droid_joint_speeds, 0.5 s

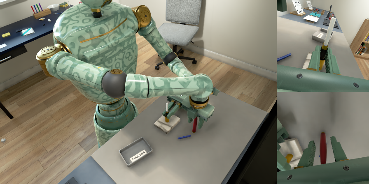R joints 101 -8 -108 49 -104 92 -62, 577 43 71, 0 0 -100, 100 -1 0, 36. L joints 29 23 -31 98 -98 69 -89, 461 1 74, 3 -99 -16, -100 -3 1, 13. Torso joints 265. Base. Camera 813 -428 741, -57 46 -68, 70 70 -11

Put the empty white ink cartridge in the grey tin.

[0.15, 0.58, 0.45, 0.77, 0.06, -0.12, 0.26, 0.67, -0.01, -0.02, 0.03, 0.00, -0.03, 0.03, 0.00, 0.93, -0.002, 0.000, 0.000, 0.000]
